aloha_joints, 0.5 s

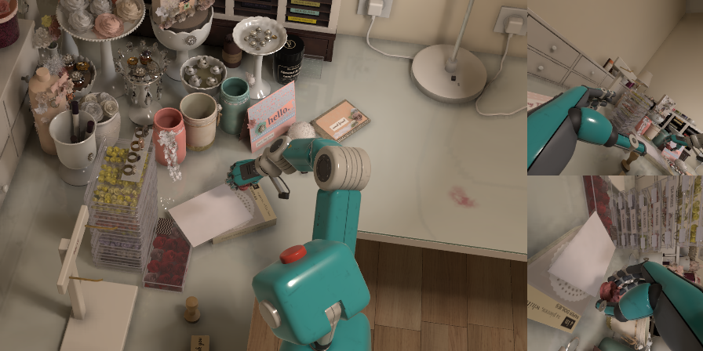R joints 13 142 -62 107 37 25 51, 249 -436 100, 10 -35 -93, 94 34 -3, 25, tips 9 13 82, 14 47 83, 3 49 83, -8 43 80, -18 44 72. L joints 42 72 -47 127 26 20 134, 321 70 179, -18 -97 16, -97 15 -17, 63, tips 10 8 81, 14 -69 82, 3 -70 83, -8 -70 80, -19 -69 68. Torso joints 215. Camera 143 682 1603, 3 -61 -79, -99 -13 6
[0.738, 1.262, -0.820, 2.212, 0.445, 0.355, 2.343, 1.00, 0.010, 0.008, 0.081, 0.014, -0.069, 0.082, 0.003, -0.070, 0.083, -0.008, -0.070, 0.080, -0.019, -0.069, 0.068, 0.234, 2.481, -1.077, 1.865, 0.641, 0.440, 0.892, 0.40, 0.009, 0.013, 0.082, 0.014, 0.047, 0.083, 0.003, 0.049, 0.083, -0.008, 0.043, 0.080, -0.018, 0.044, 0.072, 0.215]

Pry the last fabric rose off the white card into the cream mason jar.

[0.738, 1.262, -0.820, 2.212, 0.445, 0.355, 2.343, 1.00, 0.010, 0.008, 0.081, 0.014, -0.069, 0.082, 0.003, -0.070, 0.083, -0.008, -0.070, 0.080, -0.019, -0.069, 0.068, 0.273, 2.403, -1.014, 1.688, 0.804, 0.319, 1.029, 0.17, 0.009, 0.020, 0.081, 0.013, 0.044, 0.082, 0.003, 0.046, 0.082, -0.008, 0.043, 0.080, -0.018, 0.044, 0.072, 0.215]
